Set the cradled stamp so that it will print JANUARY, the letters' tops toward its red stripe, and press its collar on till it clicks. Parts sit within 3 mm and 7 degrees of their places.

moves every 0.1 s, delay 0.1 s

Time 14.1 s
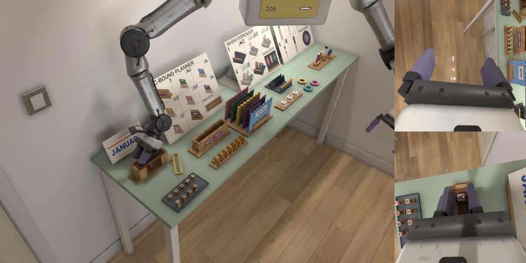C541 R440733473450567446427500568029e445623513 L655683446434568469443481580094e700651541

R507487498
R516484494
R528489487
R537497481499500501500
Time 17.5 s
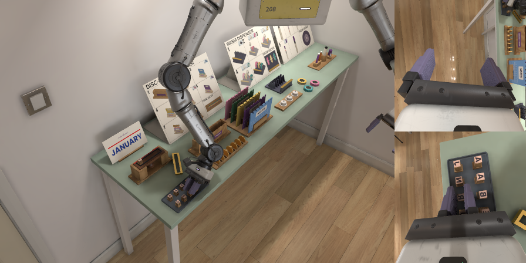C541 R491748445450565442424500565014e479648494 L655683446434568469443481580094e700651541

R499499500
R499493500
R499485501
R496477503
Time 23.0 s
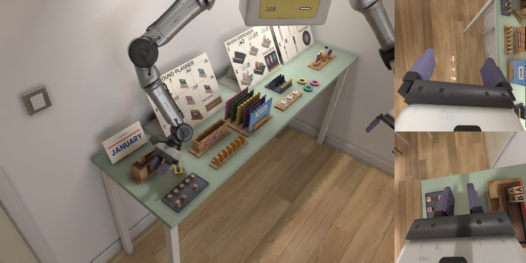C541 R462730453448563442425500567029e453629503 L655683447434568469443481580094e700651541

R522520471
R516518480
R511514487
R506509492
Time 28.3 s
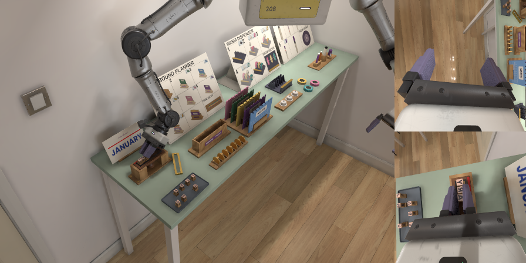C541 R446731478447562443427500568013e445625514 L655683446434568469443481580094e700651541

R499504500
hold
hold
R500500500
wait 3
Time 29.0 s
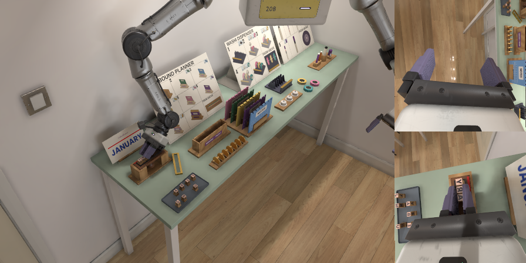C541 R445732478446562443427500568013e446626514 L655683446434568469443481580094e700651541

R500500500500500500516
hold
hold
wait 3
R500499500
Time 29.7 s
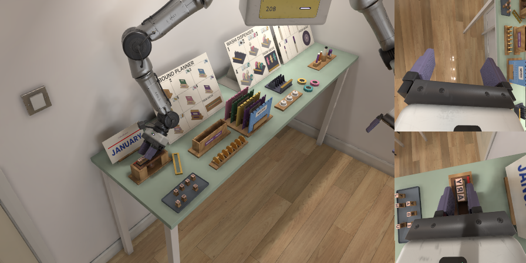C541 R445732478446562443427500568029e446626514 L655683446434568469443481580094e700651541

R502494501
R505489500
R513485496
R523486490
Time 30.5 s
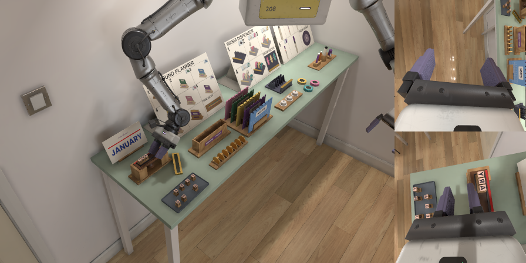C541 R460727472448563443426500567029e447626511 L654683447434568469443481580094e700651541

R542508476501499499500
R543509476501499499500
R542513477502499499500
R540517477501499499500
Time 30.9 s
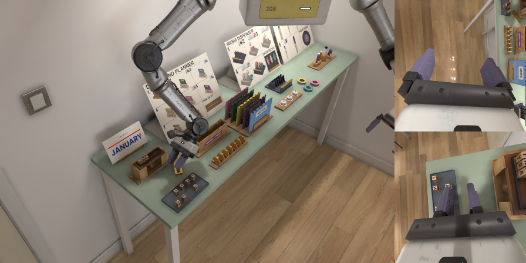C541 R479730462449565443425500566029e457633502 L655683446434568469443481580094e700651541

R533518481
R526518487
R517514491
R511509493
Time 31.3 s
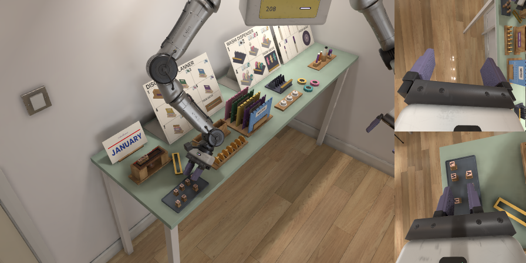C541 R493738453450565443425500566029e470642496 L655683446434569469443481580094e700651541

R505504497
hold
hold
hold
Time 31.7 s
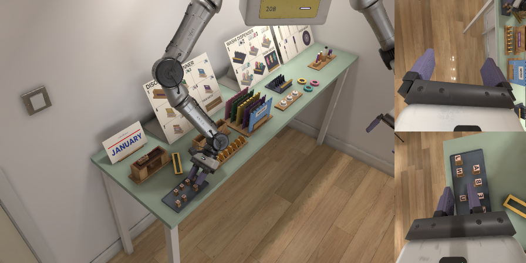C541 R496740452450565443425500566029e473644495 L655683447434568469443481580094e700651541

R500506500e504501497
R500513500
R500515500
R500514500
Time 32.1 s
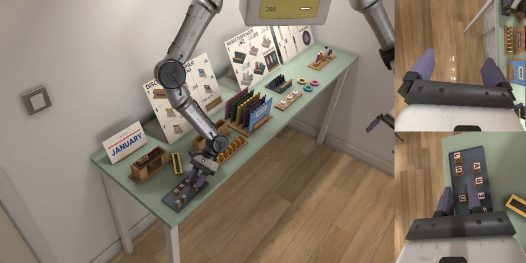C541 R496744452450565443424500566029e475645495 L655683446434568469443481580094e700651541

R500512500
R501508500
R501504500501500499500
hold
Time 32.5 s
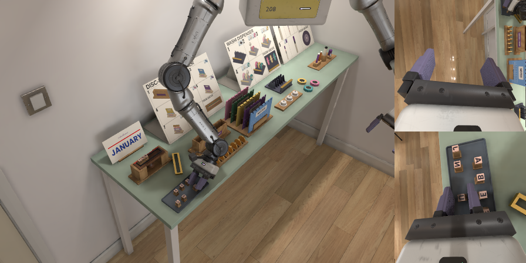C541 R497748452451566443424500565029e479649496 L655683447434568469443481580094e700651541

R499500500500500500500
R499500501500500500471
hold
hold
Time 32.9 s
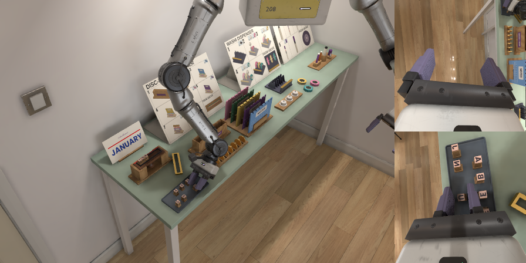C541 R496748452451566443425500566028e479649496 L655683447434568469443481580094e700651541

hold
hold
hold
R500499499
R500493500
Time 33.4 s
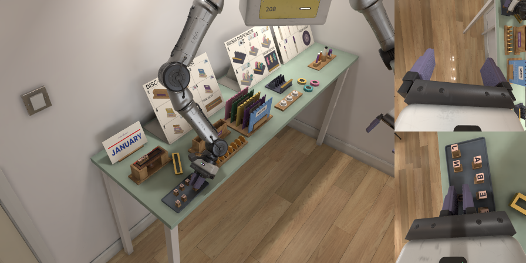C541 R496748452451566443425500566013e479648496 L655683446434568469443481580094e700651541

R499485500
R496477502
R491471506
R481470514
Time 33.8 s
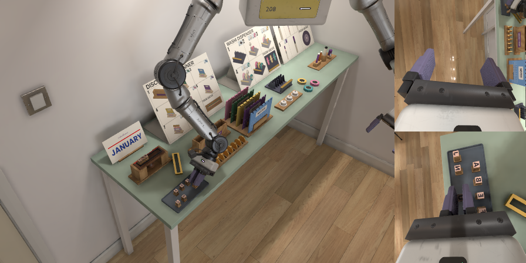C541 R496742452451566443425500566013e474645495 L655683446434568469443481580094e700651541

R471473520500501501500
R464480524e468477514
R461486527500501500500e471479516
R461490528
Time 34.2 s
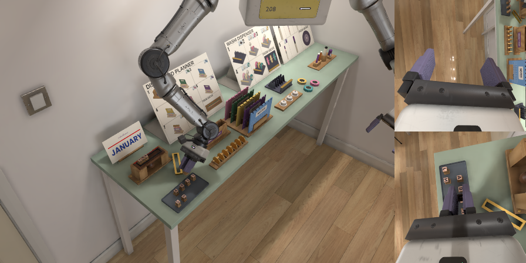C541 R485731460450566444425499566013e460635500 L655683446434568469443481580094e700651541

R461491529500501500500
R460490528
R460490527500501500500
R461493526500501500500
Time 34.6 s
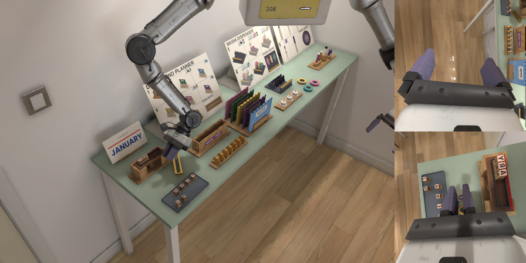C541 R467726472450566444426500567013e448626509 L655683447434568469443481580094e700651541

R464498523
R471505516
R479511509
R488512503
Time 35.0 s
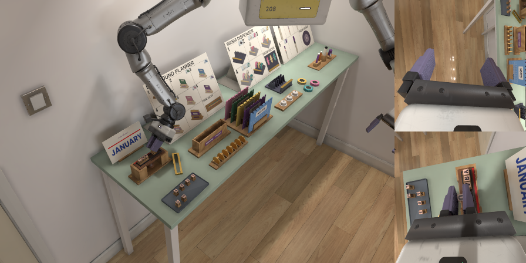C541 R452725482449566445426500568013e442621516 L654683447434568469443481580094e700651541

R495509500
Re503502495
R500501499
hold
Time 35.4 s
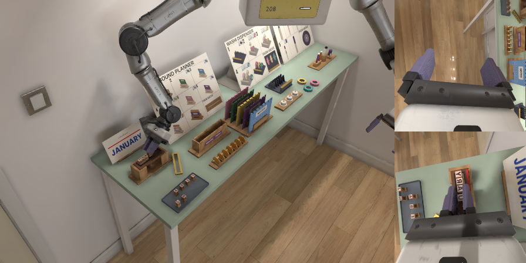C541 R449729482449566445426500568013e443622516 L655683447434568469443481580094e700651541

hold
hold
R499502499
R499504499
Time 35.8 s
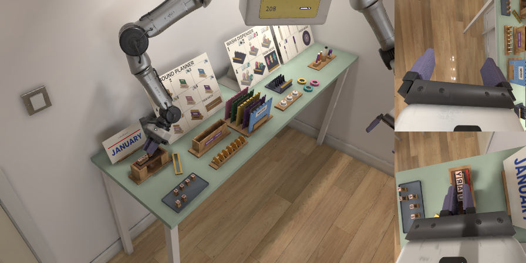C541 R449729482449566445427500568013e444622515 L655683446434568469443481580094e700651541

R499505499
R500505500
R499505500
R500505499
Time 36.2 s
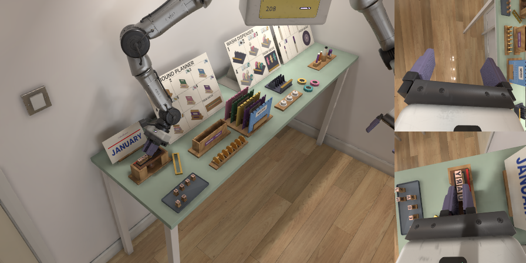C541 R448731482449566445427500568013e444624515 L655683446434568469443481580094e700651541

R500503499
hold
R500500500
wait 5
R500500500500500500516
hold
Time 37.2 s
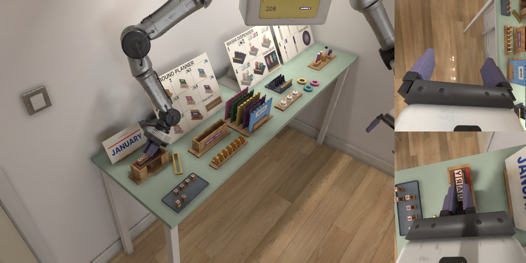C541 R448732482449566445427500568013e445625515 L655683446434568469443481580094e700651541

hold
hold
hold
hold
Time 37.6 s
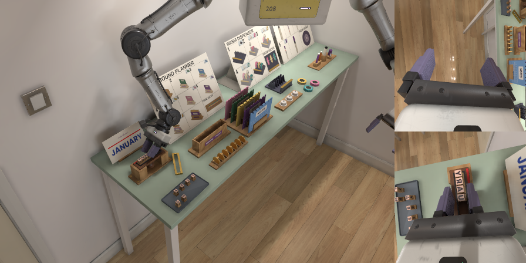C541 R448732482449566445427500568029e445625515 L655683446434568469443481580094e700651541

R501497500
R502491500
R506486496
R513485489
R521489479
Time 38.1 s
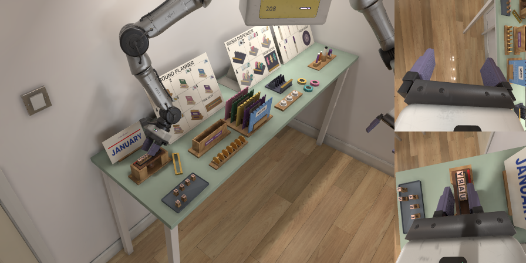C541 R449729481449566445427500568029e444622515 L655683447434568469443481580094e700651541

R528497469499499501500
R531504463
R532507462499499501500
R531507462e522516476
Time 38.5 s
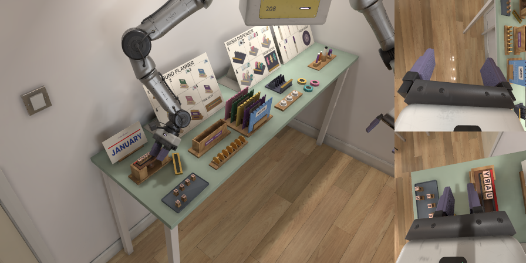C541 R460727469449565444426500567029e447625509 L655683447434568469443481580094e700651541

R531507462499499500500e524515475
R530510463499499501500
R529515465499499501500
R527518468
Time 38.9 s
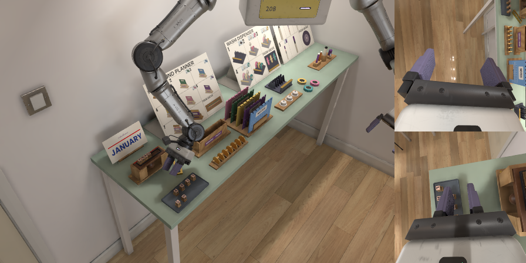C541 R474730452449564442425500566029e458632499 L654683446434568469443481580094e700651541

R522518474
R516516482
R511513488
R506508493
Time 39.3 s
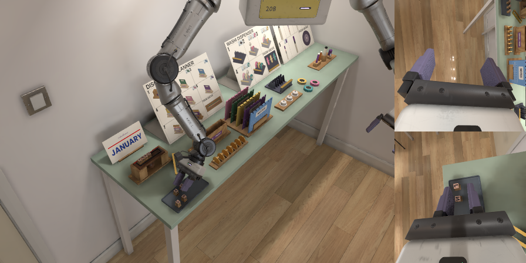C541 R483738441449563442425500566029e471640493 L655683446434569469443481580094e700651541

R502503497
hold
hold
R500505500
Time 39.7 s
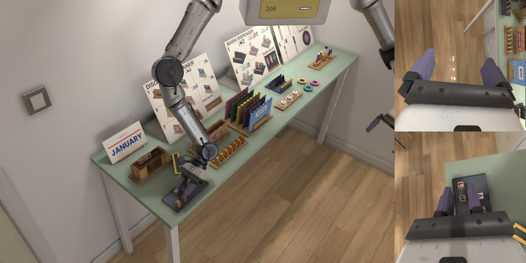C541 R485740439449563442425500566029e474642492 L655683446434568469443481580094e700651541

R500511500
R501515500500499500500
R501514500
R501512501
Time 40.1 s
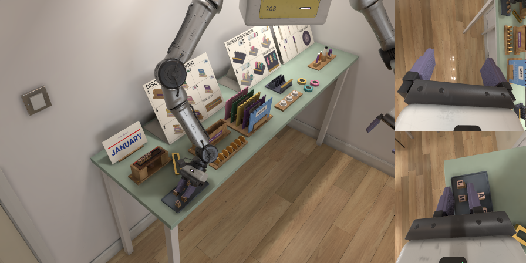C541 R485744439449563442424500565029e477645493 L655683447434568469443481580094e700651541

R500508500
R500504500
hold
hold
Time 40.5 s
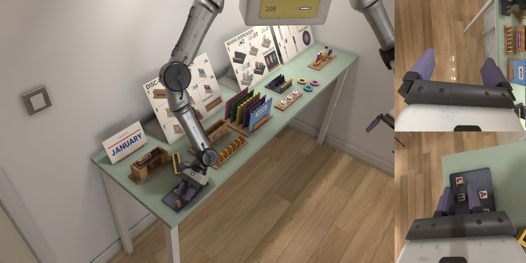C541 R485748439449563441424500565029e480647493 L655683446434568469443481580094e700651541

R500500500500500500471
hold
hold
hold
hold
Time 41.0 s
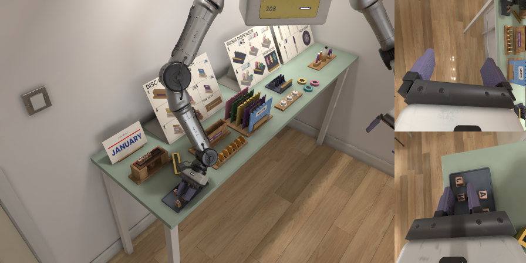C541 R485748439449563441424500565023e480647493 L655683446434568469443481580094e700651541

hold
hold
hold
R500499500
R500493500
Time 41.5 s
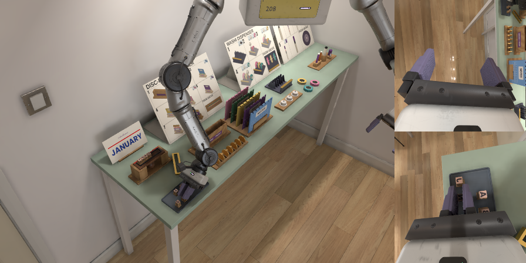C541 R485748439450563441424500565013e480647493 L655683446434568469443481580094e700651541

R499485501
R496477504e479482497
R493471509
R487470519
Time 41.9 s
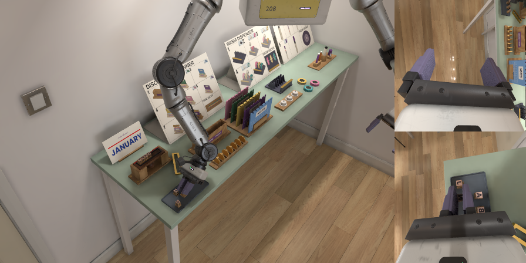C541 R485740440450563441424500565013e474643493 L655683446434568469443481580094e700651541

R480473530500501500500
R475480537
R473487539499501500500
R473490541499501500500
